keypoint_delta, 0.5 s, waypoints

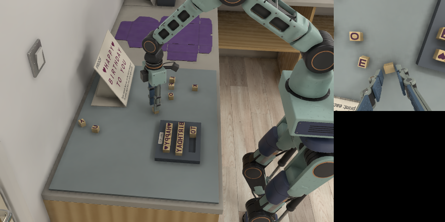R -42 936 1129, 0 100 1, 43 1 -90, 32. Base. Camera 1793, 1 65 76, 100 -1 0

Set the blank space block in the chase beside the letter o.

R500514500501500500500501500 B500500500
